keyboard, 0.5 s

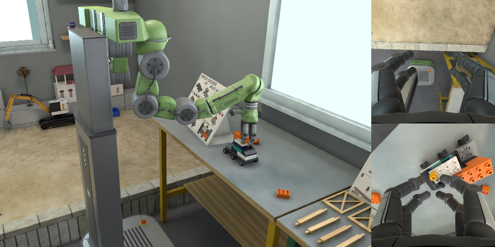R 290 672 1378, 0 100 -1, 4 1 100, 24, tips 18 -20 146, 18 21 146, -18 13 146, -18 -14 145. L -490 593 2125, 0 100 0, 86 0 51, 72, tips 18 44 147, 18 -44 146, -18 -43 147, -18 43 147. Base. Camera 798, 1 40 92, 100 -2 0

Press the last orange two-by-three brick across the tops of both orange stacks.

R> d24 r8 s57 e3 z30 thumb 0 -8 0 index 0 7 0 middle 0 11 0 ring 0 -12 1 L> x1
